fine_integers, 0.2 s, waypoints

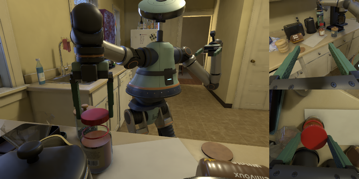R 414 -571 171, -1 0 -100, 46 89 -1, 71. L 311 79 295, 28 -94 -20, -96 -28 -3, 80. Camera 776 -687 348, -79 53 -29, 56 83 0
41393,-57055,17057,-7405,-30384,30,7111,31141,7878,29517,15794,-12158,13154,8000

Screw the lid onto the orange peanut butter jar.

41362,-57258,16852,-7169,-30535,58,6127,31143,7878,29518,15793,-12159,13153,8000
